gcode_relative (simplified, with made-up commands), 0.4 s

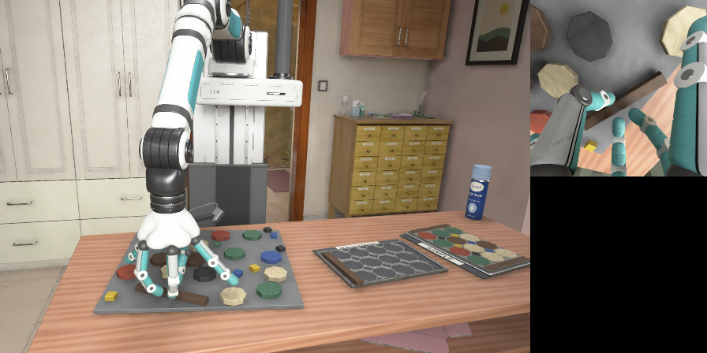R 696 -131 33, 0 0 -100, 91 -41 0, 28, tips 0 -22 146, 110 -35 132, 13 18 147, -13 18 146, -112 -36 130. Base. Camera 1347 -52 412, -96 13 -26, 13 99 4

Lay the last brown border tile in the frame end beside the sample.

G91 G1 X0.5 Y0.2 Z-7.0 A0.0 B0.0 C0.0 S28.3
